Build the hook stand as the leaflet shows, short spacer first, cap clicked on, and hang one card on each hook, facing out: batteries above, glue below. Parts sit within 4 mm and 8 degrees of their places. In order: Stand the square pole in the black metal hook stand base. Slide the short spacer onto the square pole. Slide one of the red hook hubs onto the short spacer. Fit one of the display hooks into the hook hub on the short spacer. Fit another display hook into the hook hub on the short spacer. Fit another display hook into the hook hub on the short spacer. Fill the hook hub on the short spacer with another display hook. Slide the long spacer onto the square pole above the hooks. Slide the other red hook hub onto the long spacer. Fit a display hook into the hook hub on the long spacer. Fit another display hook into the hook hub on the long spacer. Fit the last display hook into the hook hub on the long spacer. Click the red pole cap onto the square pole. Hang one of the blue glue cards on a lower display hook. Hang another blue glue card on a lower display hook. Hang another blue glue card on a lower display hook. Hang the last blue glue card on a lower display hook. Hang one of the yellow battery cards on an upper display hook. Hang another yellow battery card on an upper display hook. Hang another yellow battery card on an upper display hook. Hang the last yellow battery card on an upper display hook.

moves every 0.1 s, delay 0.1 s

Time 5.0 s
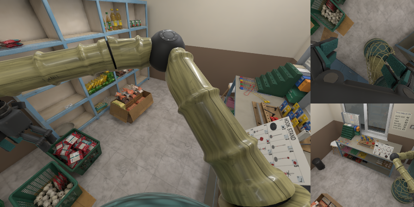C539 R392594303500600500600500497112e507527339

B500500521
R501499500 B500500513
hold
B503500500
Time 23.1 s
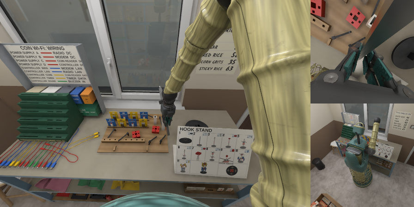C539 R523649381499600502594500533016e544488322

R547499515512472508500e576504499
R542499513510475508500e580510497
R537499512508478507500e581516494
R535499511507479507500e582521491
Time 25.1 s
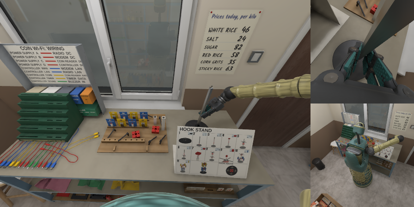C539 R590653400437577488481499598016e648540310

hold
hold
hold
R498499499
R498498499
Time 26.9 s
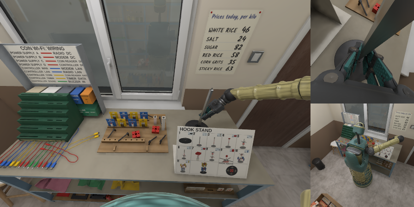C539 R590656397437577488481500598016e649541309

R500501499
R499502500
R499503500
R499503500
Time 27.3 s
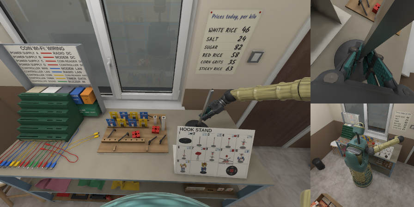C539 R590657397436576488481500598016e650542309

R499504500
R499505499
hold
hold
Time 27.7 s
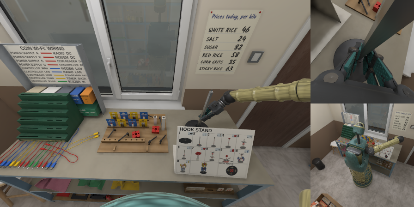C539 R590660397436576488481500598016e650543310

hold
R500505500
R500511500
R499515499
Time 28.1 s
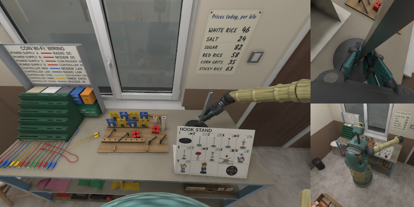C539 R590661397436576488481500598016e650544311

R499514499
R500511499
R500508499
hold
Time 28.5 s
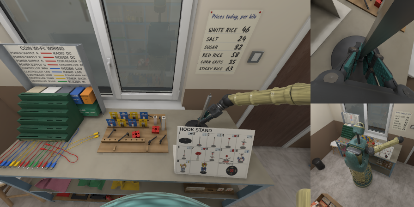C539 R590667397436576488481499598016e649548312

R500503499
hold
hold
R500503499500500499516
hold
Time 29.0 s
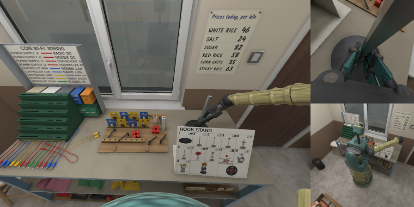C539 R590667397436576488481500598016e649548313

hold
hold
hold
hold
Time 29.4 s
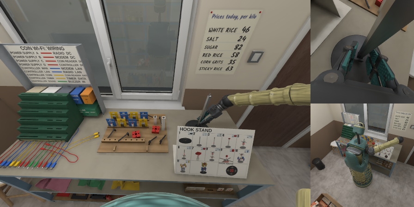C539 R590668397437576488481500598032e649548313

hold
R504492501
R509483502
R513477502
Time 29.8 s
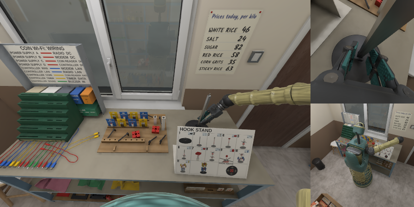C539 R592666397437576488481500598032e649548312

R515473503
R518468504
R519462504499500500514
R517451503
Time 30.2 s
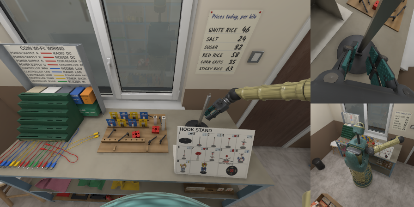C539 R600651399437576488481500598036e652541306

R513440503500500500500
R505434502500501499500
R497432501500501499500
R493432501500501499500
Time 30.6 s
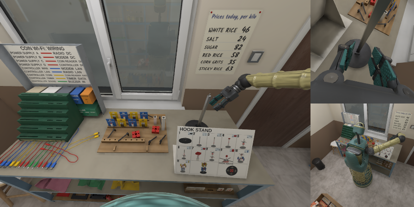C539 R603623400437577490483500599046e653529297

R492432501
R485434501499501500500
R476438502499502500500
R462447504500502499500
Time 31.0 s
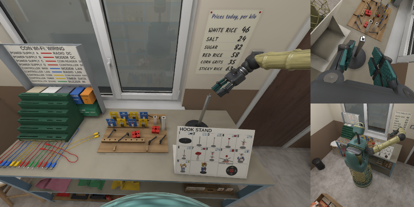C539 R599598401437577491485500599046e650519292

R450457506500501499500
R441471508500502499500
R436483509
R434493508500502500500e469482519
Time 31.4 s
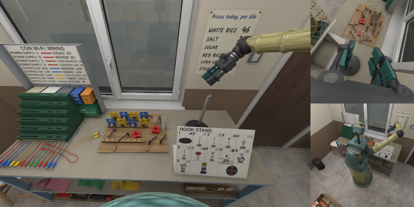C539 R577582404439579493488500599046e641507294

R432498508e467484521
R432500508500502500500
R432501508500502500500
R434504508500502500500
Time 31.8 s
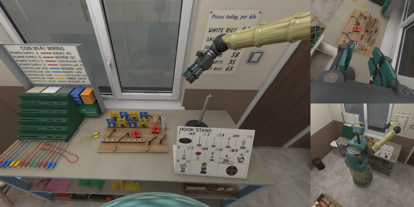C539 R547581408439579494491501600046e626500303

R434509509501502500500
R437518509501502500500
R442528508501503500500
R449541506500503500500
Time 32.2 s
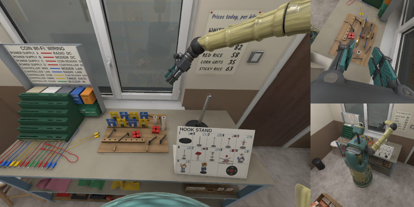C539 R519586412440580496493500600046e610498314

R460552505500503500500
R472560504
R483565503501502500500e487527526
R491567502501503500500e491529525
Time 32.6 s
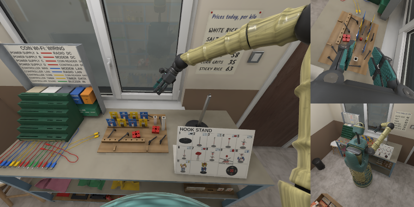C539 R503609414440580497496501600046e599505327

R495568501
R497568501501502500500
R498568501501502499500
R498561501
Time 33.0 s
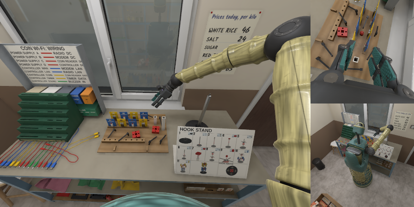C539 R500639414441580499499500600046e595519338

R499554500500502499500
R500544500
R500535499
R500523500
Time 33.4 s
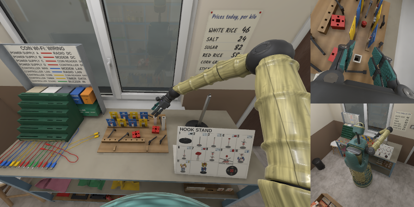C539 R500660414441581500501501600046e593534345

R500514500501500500500
R500506500
hold
hold
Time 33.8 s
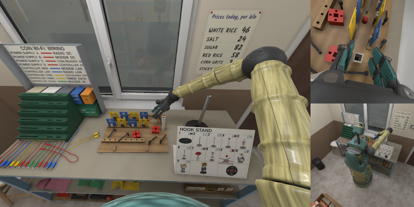C539 R500666414441581500501500600046e593539347

R500500500
hold
R501500500
R501500500
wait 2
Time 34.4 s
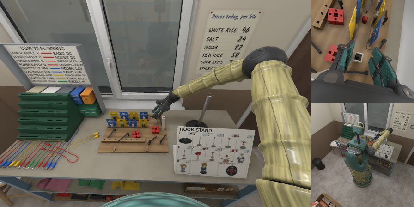C539 R500666414441581500501500600046e594539347

R501505497
R502512495
R501519495499501499500
R500523497
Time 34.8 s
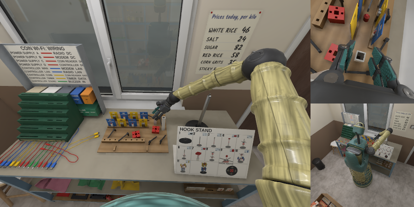C539 R501669413441581500501500600046e594540348

R500523499
R500518500
R500513500
R500508500
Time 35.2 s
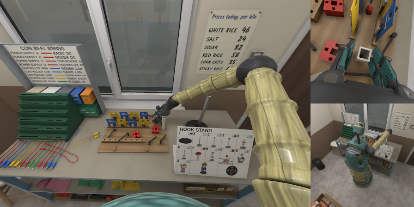C539 R501679413442581500501501600046e593547350

R500504499
hold
R500500500
R500500500500500500460
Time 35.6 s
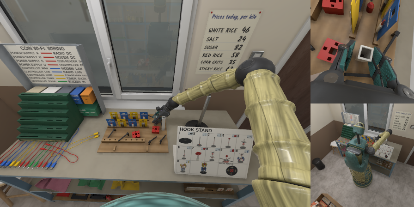C539 R501680413442581500501501600046e593549350

R499500500500500500460
R500500500500500500460
R500499500500500500468
hold
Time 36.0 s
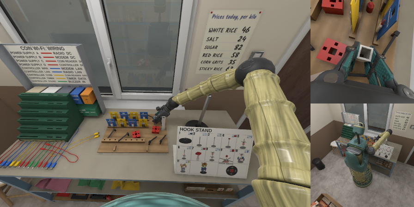C539 R501680413442581500501501600024e593549350

hold
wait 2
R500492500e498491498
R500482500
R499473499
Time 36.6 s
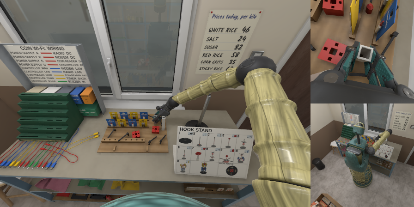C539 R501678413442581500502501600024e593547350

R501467499500499500500
R509458498
R518450497500498500500
R528447494500497500500
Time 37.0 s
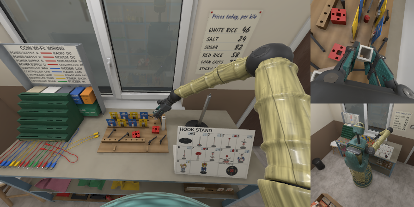C539 R504662412442581500501500600024e595536346

R536447493500496500500
R540448493499496500500e528468470
R542448493499496500500e527470468
R543450493499496500500e529474467
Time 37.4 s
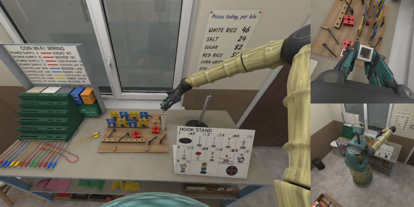C539 R519639409442581498496500600024e607521333

R546453492500496500500e530479467
R551458492500496500500
R553461491499496500500
R554462491499496500500
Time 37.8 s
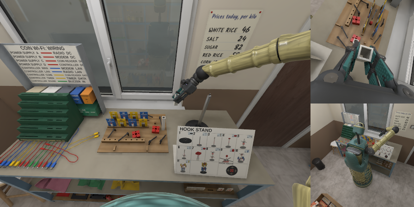C539 R543616405442581495490500600024e624510315

R554462491500496500500
R553460491500496499500
R551459492499496499500
R547458492499496500500
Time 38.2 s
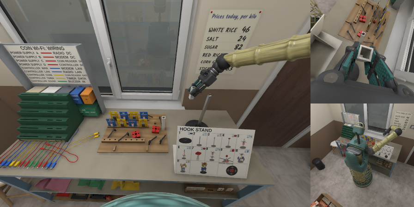C539 R564601401442581493486499599024e633507303

R543460493499496500500
R537467494
R531475495500498499500
R522493496500497500500
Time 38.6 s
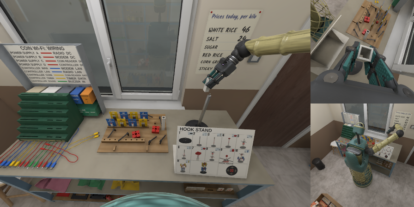C539 R582586398442581490482500598024e640506292

R516508498
R508515500
R503512500
R499506499500500499500
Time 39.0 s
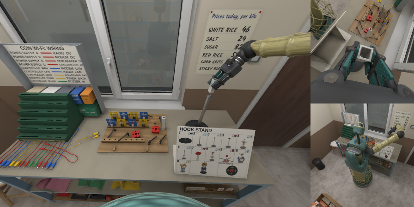C539 R588588397442580488480500598024e643508290

hold
hold
hold
R500504500499500500500
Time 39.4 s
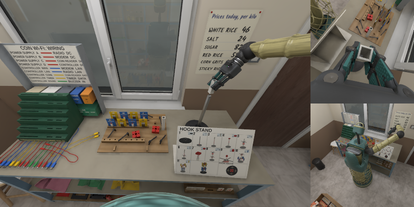C539 R588589397443581488480500598024e644508291

R499507500
R499510500499501500500e498500504
R499512500
R499514499
